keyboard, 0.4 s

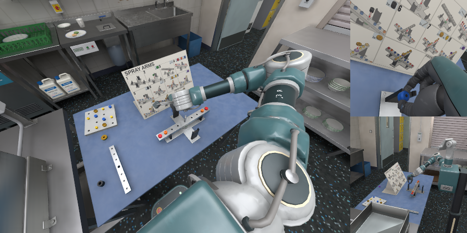R -12 519 424, -1 100 6, -21 -6 98, 6, tips 15 31 124, 16 59 125, 7 45 63, -10 42 56, -22 41 51. Base. Head -35 54. Camera 652, 0 81 58, 100 0 0

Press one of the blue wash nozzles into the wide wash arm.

> d91 f4 w6 x6
